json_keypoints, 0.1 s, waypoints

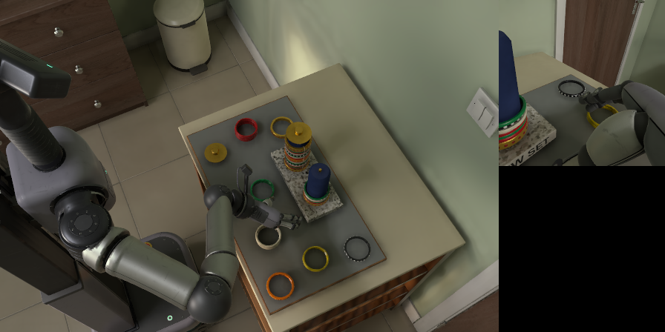R 508 -178 908, 64 20 -74, 37 -93 7, 81, tips 13 -8 104, 20 86 105, 5 86 105, -8 34 55. Base. Camera 272 -633 2117, 15 45 -88, 92 -39 -5
{"arm": {"points": [431.3, -201.4, 997.1, 490.0, -131.0, 904.7, 526.8, -224.4, 911.8], "thumb": [12.5, -7.6, 104.1], "index": [20.1, 86.1, 105.4], "middle": [5.5, 86.4, 105.3], "ring": [-8.3, 33.8, 54.7]}, "base": [0.0, 0.0, 0.000]}

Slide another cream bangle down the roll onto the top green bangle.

{"arm": {"points": [364.3, -210.1, 979.3, 429.7, -146.6, 886.5, 456.8, -243.2, 894.0], "thumb": [12.4, -7.6, 104.5], "index": [20.0, 85.7, 105.6], "middle": [5.4, 85.8, 105.3], "ring": [-8.4, 33.9, 54.0]}, "base": [0.0, -0.1, 0.000]}
